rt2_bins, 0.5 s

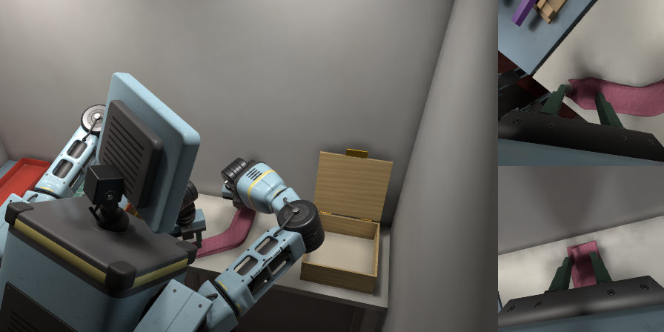R 595 -45 29, 32 10 -94, 30 -95 0, 36. L 366 6 26, 0 0 -100, 78 -63 0, 55. Base. Camera -280 -633 1072, 64 42 -64, 54 -84 -1

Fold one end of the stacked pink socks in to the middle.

0 115 105 166 123 148 81 161 125 132 118 129 129 128 219 128 128 128
